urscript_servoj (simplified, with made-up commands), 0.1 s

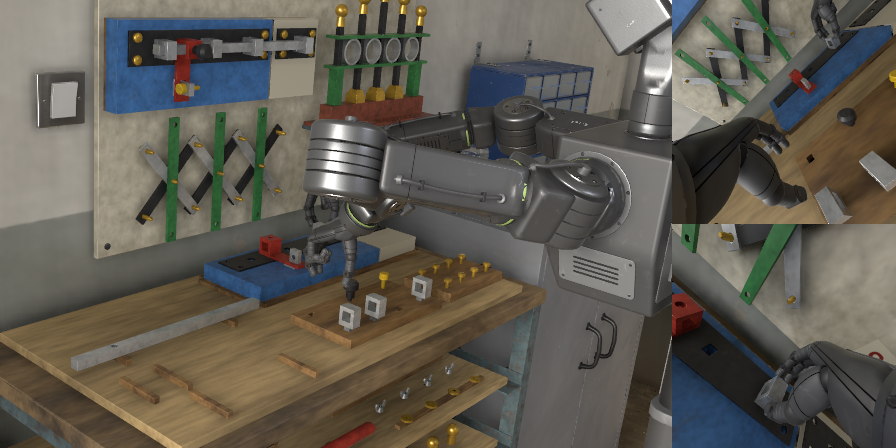R joints 93 9 -116 50 80 -46 52, 715 -69 91, -1 1 -100, 100 1 -1, 31, tips 13 16 105, 20 60 105, 6 59 106, -8 35 47, -18 35 43. L joints 112 58 -126 133 47 -63 88, 463 199 119, 1 1 -100, -100 0 -1, 51, tips 12 -7 105, 20 -71 105, 5 -71 106, -8 -34 55, -18 -33 50. Torso joints 703. Base. Camera -391 1265 636, 60 -74 -30, -76 -64 9
right: servoj([1.6248, 0.1637, -2.0174, 0.8797, 1.3952, -0.8027, 0.9153])
right: rq_move(156)
right: set_thumb([0.013, 0.016, 0.105])
right: set_index([0.020, 0.060, 0.105])
right: set_middle([0.006, 0.059, 0.106])
right: set_ring([-0.008, 0.035, 0.047])
right: set_little([-0.018, 0.035, 0.043])
left: servoj([1.9565, 1.0210, -2.1907, 2.3169, 0.8128, -1.1068, 1.5300])
left: rq_move(93)
left: set_thumb([0.012, -0.007, 0.105])
left: set_index([0.020, -0.071, 0.105])
left: set_middle([0.005, -0.071, 0.106])
left: set_ring([-0.008, -0.034, 0.055])
left: set_little([-0.018, -0.033, 0.050])
set_torso([0.703])
set_base([0.000, 0.000, 0.0000])

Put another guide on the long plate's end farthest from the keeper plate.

right: servoj([1.7351, 0.3121, -2.0461, 1.1585, 1.3346, -0.8364, 1.0435])
right: rq_move(128)
right: set_thumb([0.013, 0.013, 0.105])
right: set_index([0.020, 0.065, 0.105])
right: set_middle([0.006, 0.066, 0.106])
right: set_ring([-0.008, 0.035, 0.050])
right: set_little([-0.017, 0.033, 0.045])
left: servoj([1.9017, 1.0431, -2.2307, 2.4397, 0.6819, -1.1714, 1.6456])
left: rq_move(91)
set_base([0.000, 0.000, -0.0002])
